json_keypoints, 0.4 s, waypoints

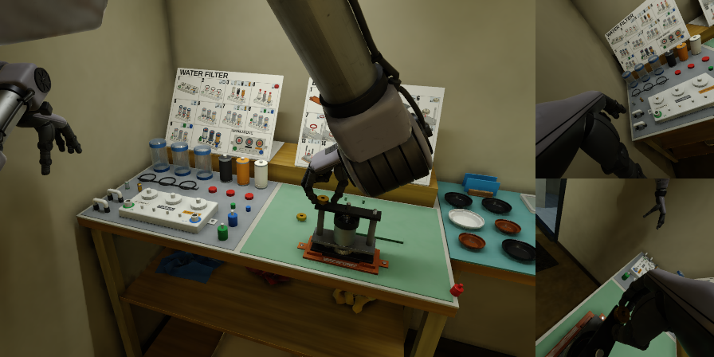R 417 -392 156, 1 -1 -100, 12 99 -1, 30, tips 15 24 124, 22 69 125, 5 69 125, -11 40 66, -27 37 59. L 436 223 235, 0 0 -100, -100 0 0, 96, tips 15 12 123, 26 -105 124, 5 -106 125, -16 -106 122, -40 -102 103. Base. Camera -274 -277 569, 88 2 -47, 3 -100 1
{"right": {"points": [415.3, -390.9, 275.9, 413.8, -417.1, 156.2, 419.7, -367.2, 155.7], "thumb": [15.3, 24.1, 123.9], "index": [22.5, 69.4, 125.4], "middle": [5.0, 69.4, 125.3], "ring": [-11.3, 40.0, 65.7], "little": [-27.0, 37.5, 59.4]}, "left": {"points": [435.9, 223.1, 355.5, 377.9, 223.3, 235.5, 493.9, 223.3, 235.5], "thumb": [15.0, 12.0, 123.1], "index": [25.9, -105.4, 124.4], "middle": [5.0, -106.2, 125.3], "ring": [-16.1, -106.3, 121.7], "little": [-39.7, -102.0, 103.2]}, "base": [0.0, 0.0, 0.000]}

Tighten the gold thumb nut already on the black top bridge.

{"right": {"points": [417.0, -392.2, 278.0, 423.6, -412.8, 157.9, 409.9, -371.5, 158.0], "thumb": [15.3, 26.0, 123.9], "index": [22.2, 65.0, 124.7], "middle": [5.0, 64.9, 125.3], "ring": [-11.4, 39.6, 65.9], "little": [-27.3, 37.4, 59.5]}, "left": {"points": [436.7, 223.6, 355.3, 378.7, 223.6, 235.3, 494.7, 223.6, 235.3]}, "base": [0.5, -0.2, 0.000]}
